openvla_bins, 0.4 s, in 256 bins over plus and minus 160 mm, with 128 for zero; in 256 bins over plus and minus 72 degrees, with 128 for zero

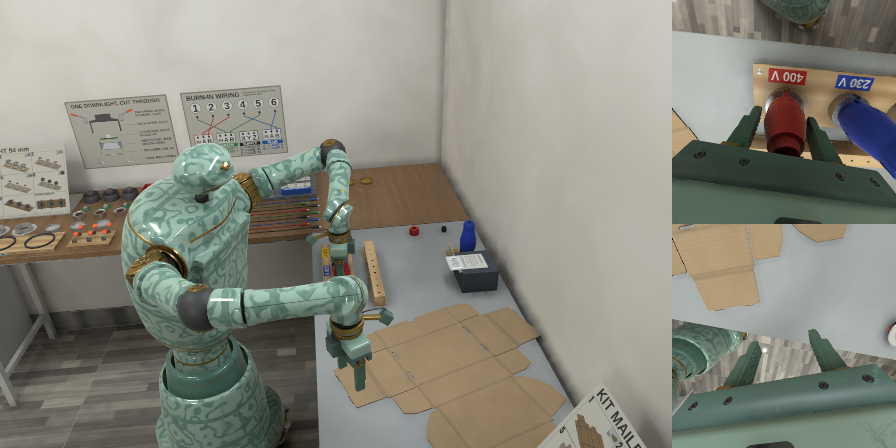R 32 320 1181, 7 87 50, 47 41 -78, 66. L 18 149 1689, 6 87 50, 8 -50 86, 60. Base. Camera 1045, -6 -87 -49

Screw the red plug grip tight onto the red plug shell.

128 128 128 128 128 128 153 128 128 128 128 128 128 52 128 128 128
